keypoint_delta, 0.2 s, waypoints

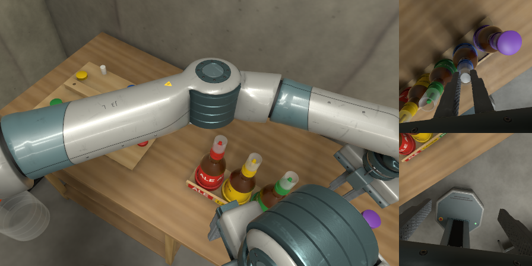R 100 462 40, 0 100 0, 37 0 -93, 128. L 381 587 227, 0 100 0, 51 0 -86, 19. Base. Camera 848, 9 83 55, 99 -10 0

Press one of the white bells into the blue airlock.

R500500500500500500500500500 L500500500490501517510501483 B500500500
